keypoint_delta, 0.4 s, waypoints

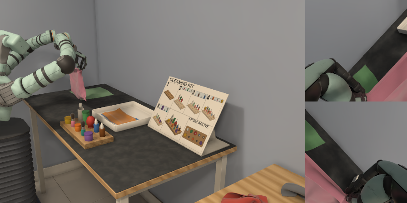R -427 386 1783, 0 100 -1, 82 0 57, 0, tips 11 32 104, 19 38 104, 3 41 105. L -535 386 1936, 0 100 0, -82 0 -58, 0, tips 11 -29 104, 15 -38 104, 4 -39 104. Base. Camera 1461, 0 32 95, 100 0 0

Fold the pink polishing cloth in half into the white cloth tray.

R495476502500501500500501500t503513496i497492497m500496498 L494476502t504485495i502509496m500502499 B500500500
